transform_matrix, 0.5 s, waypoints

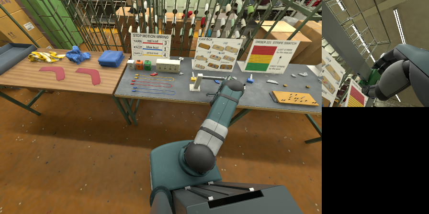R 603 -483 137, 73 -65 -18, 11 -14 98, 34, tips 17 22 124, 21 71 125, 4 72 125. Base. Camera 10 162 758, 55 -9 -83, -16 -99 0
matrix: 0.669 0.113 0.735 0.603 0.743 -0.144 -0.654 -0.483 0.032 0.983 -0.180 0.137; gripper: 0.034; thumb: 0.017 0.022 0.124; index: 0.021 0.071 0.125; middle: 0.004 0.072 0.125
base: 0.000 0.000 0.000

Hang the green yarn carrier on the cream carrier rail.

matrix: 0.667 0.115 0.736 0.605 0.745 -0.143 -0.652 -0.476 0.031 0.983 -0.181 0.137; gripper: 0.019; thumb: 0.016 0.040 0.120; index: 0.021 0.059 0.122; middle: 0.004 0.066 0.123
base: 0.000 0.000 -0.001
